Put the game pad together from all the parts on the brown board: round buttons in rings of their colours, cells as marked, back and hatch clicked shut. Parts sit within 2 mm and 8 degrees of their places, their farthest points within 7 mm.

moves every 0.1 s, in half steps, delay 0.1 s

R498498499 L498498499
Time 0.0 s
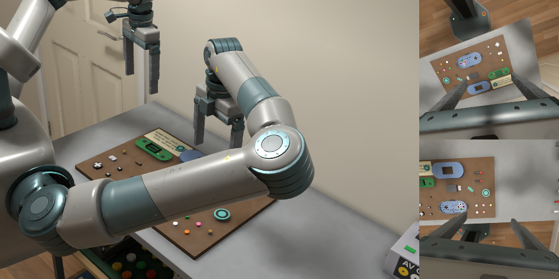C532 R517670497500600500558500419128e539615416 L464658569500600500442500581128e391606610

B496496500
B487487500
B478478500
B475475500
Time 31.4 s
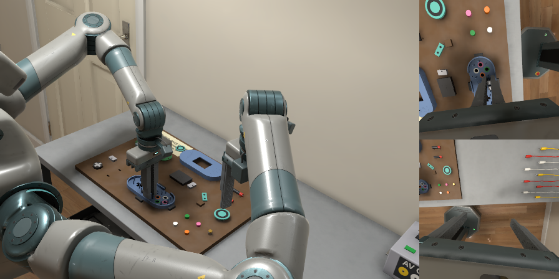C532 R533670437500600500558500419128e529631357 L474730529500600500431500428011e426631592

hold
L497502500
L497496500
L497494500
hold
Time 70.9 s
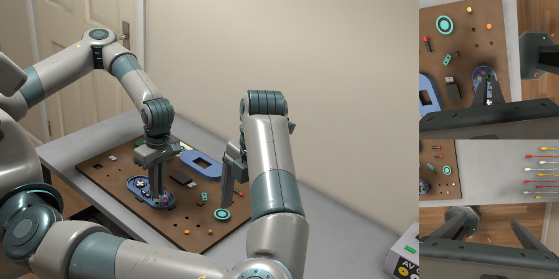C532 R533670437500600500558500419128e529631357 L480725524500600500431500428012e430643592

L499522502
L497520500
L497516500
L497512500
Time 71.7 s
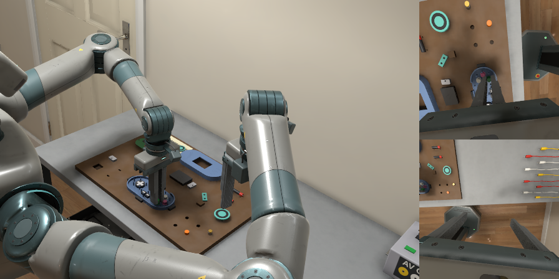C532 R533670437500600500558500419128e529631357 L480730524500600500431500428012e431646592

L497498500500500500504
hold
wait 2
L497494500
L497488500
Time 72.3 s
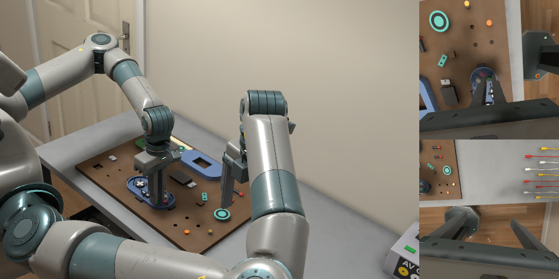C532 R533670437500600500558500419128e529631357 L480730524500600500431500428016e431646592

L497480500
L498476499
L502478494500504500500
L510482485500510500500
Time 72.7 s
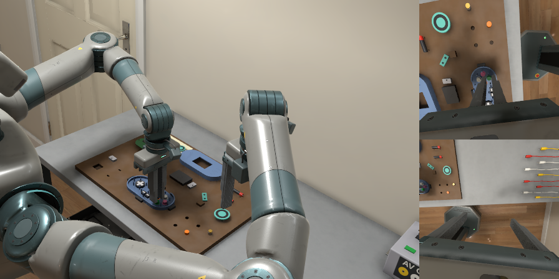C532 R533670437500600500558500419128e529631357 L480727524500600500431500428016e431644592

L528488461500530500500e540490468
L549492434500550500500
L574494400500574500500
L589498379500590500500
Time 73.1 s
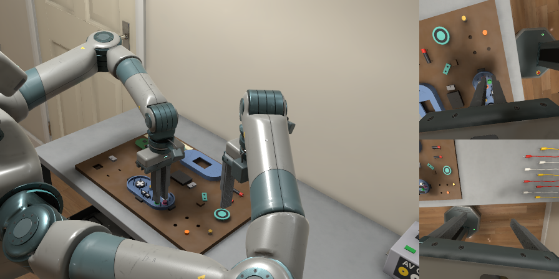C532 R533670437500600500558500419128e529631357 L484725520500600500422500438016e436643588

L591500378498592499500
L579500391498582499500
L556500422500560497500
L533502452500538497500
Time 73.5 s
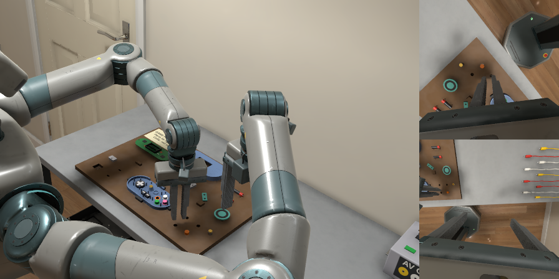C532 R534670436500600500558500419128e529631357 L498725501499600500402499480016e452645572

L515504476500520497500
L505506491
hold
L498504499
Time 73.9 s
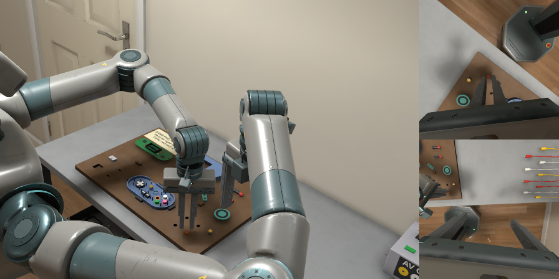C532 R533670437500600500558500419128e529631357 L502726495500600500400500497016e457647566

hold
hold
hold
L498506499500500500504
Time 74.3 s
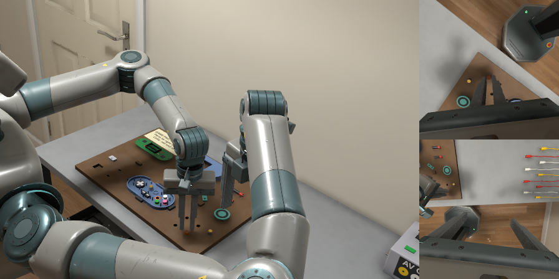C532 R533670437500600500558500419128e529631357 L503727495500600500400500498016e457647566

L498514499
L498522499
L500522500
L497518500
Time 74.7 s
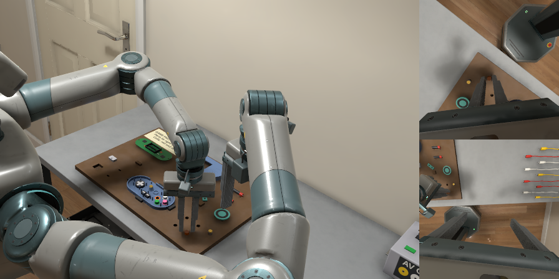C532 R533670437500600500558500419128e529631357 L503729494500600500400500498020e457648565

L497512500
hold
hold
hold
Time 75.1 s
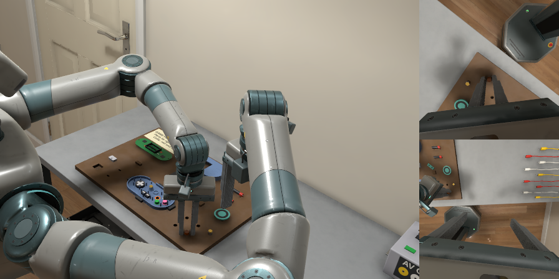C532 R533670437500600500558500419128e529631357 L503731494500600500400500498020e458650565

hold
L497498500500500500497
hold
hold
L497498500500500500497
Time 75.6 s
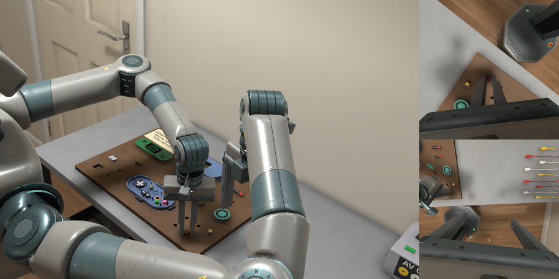C532 R533670437500600500558500419128e529631357 L503732494500600500400500498017e458650565

hold
L497498500500500500497
hold
L499498502500500500497
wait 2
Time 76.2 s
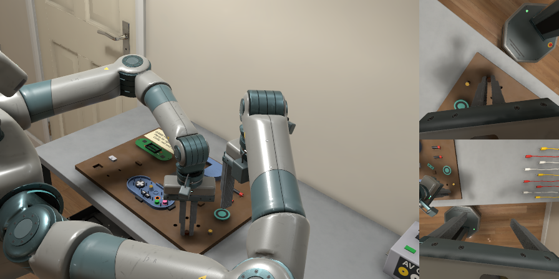C532 R533670437500600500558500419128e529631357 L503732494500600500400500498012e458650565

L497498500
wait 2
L497492500
L497488500
L497480500
L497476500
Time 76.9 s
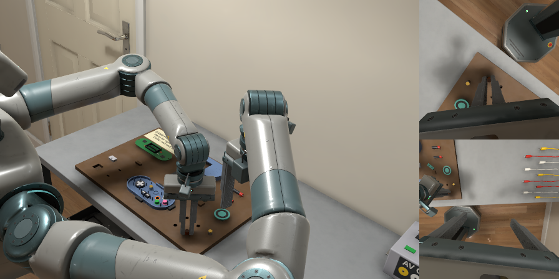C532 R533670437500600500558500419128e529631357 L503730494500600500400500498012e458649565

L495466503498502499500
L491460511498508499500e491472508
L478462532500520500500
L463468553500534500500
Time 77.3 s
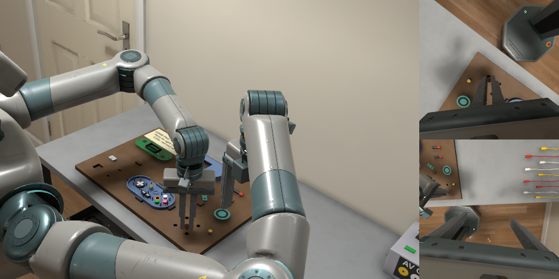C532 R533670437500600500558500419128e529631357 L502725496500600500400500502012e456645567

L442480584500552500500
L427488611500568500500
L415494627500578500500
L413498631500582500500
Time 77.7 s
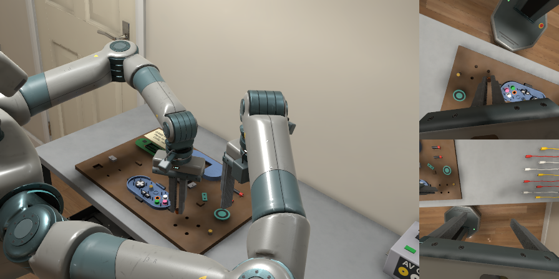C532 R533670437500600500558500419128e529631357 L492722511500600500406500534012e444645581

L420498616500574500500
L435500595502562501500e409504570
L454502563502542501500
L473502538502526501500
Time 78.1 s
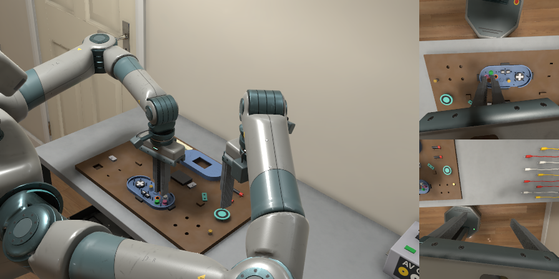C532 R533670437500600500558500419128e529631357 L481723528501600500424501565012e428646594

L487504518
L494504508
L495506503
hold
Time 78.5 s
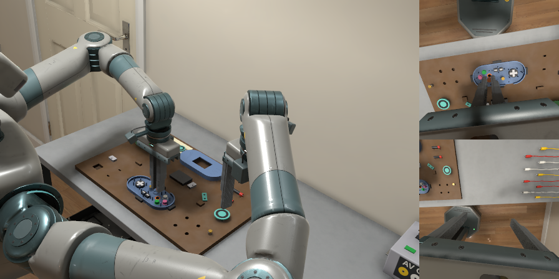C532 R533670437500600500558500419128e529632357 L480723530500600500428500569012e426646595

hold
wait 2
L497504500
L497512500
L497518500
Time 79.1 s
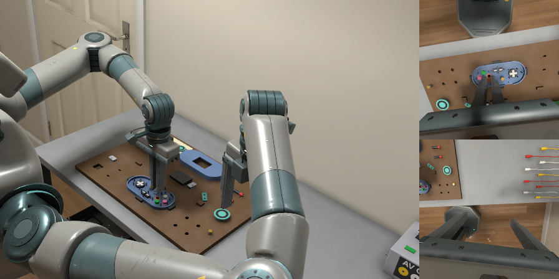C532 R533670437500600500558500419128e529631357 L480724530500600500428500569012e426647595

L497520500
L497522500
L497520500
L497516500
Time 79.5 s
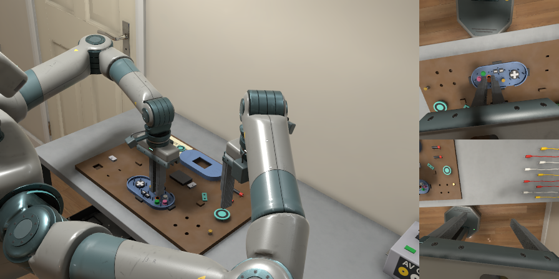C532 R533670437500600500558500419128e529631357 L480728530500600500428500569012e426650595

L498512499
hold
hold
hold
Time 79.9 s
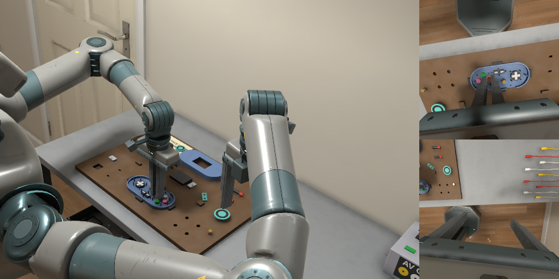C532 R533670437500600500558500419128e529631357 L480730530500600500428500569012e427651595

hold
hold
L497498500500500500504
hold
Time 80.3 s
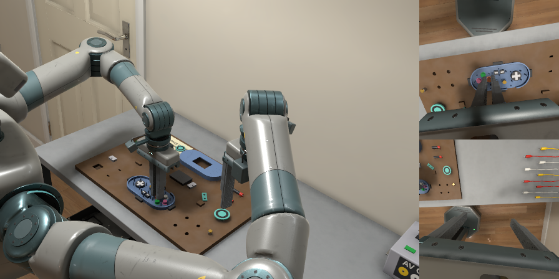C532 R533670437500600500558500419128e529632357 L480730530500600500428500569012e427651595

hold
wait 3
L497494500
L497488500
L497480500
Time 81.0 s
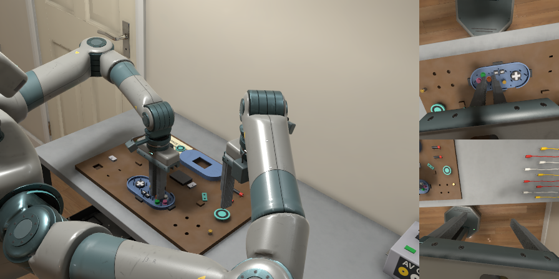C532 R533670437500600500558500419128e529631357 L480729530500600500428500569016e427650595

L497476500
L501478498500498500500
L506482492500494500500
L524488478500486500500
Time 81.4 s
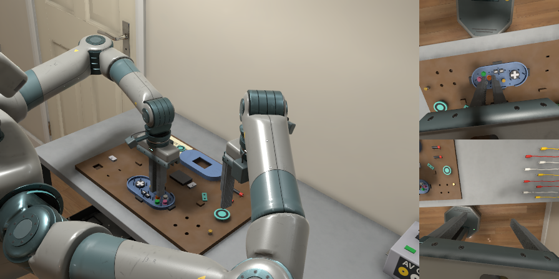C532 R533670437500600500558500419128e529631357 L480726530500600500427500569016e426649595

L541492461500474500500
L566494438500460500500
L588496418500448500500e594492423
L604496402500438500500e607494405
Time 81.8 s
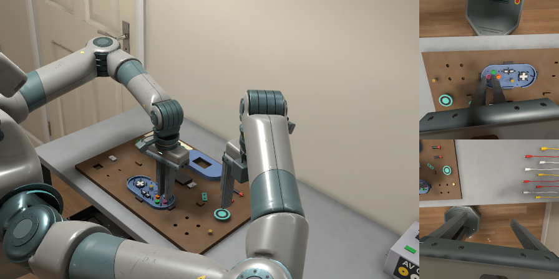C532 R533670437500600500558500419128e529632357 L489725521499600500416499554016e437648587

L613498394501434498500
L612498393500432497500
L608500398500436497500
L594500412500444497500
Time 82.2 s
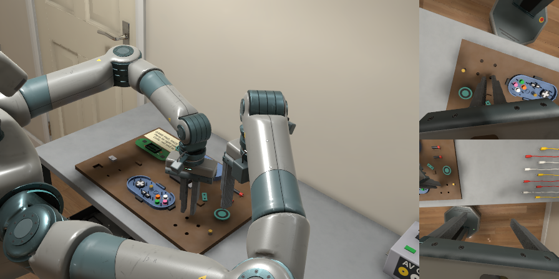C532 R533670437500600500558500419128e529631357 L507725505499600500402499520016e454647570

L576500429500454497500
L551500452500468497500
L530500471500480497500
L514502486
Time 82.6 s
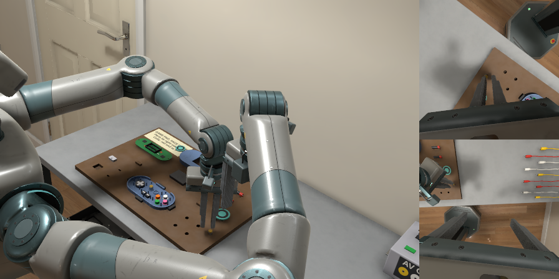C532 R533670437500600500558500419128e529631357 L518726495499600500400499499016e462648559

L504504495
hold
L497502500
hold
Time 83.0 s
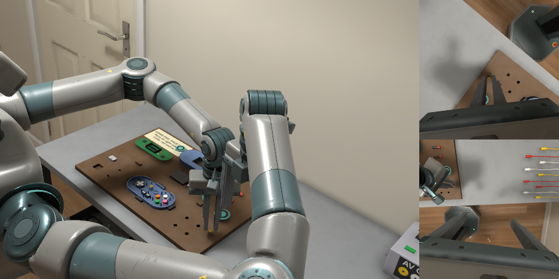C532 R533670437500600500558500419128e529631357 L519726495500600500400500497016e462649558

L497500500
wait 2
L498506499500500500505
L498512499
L497518497
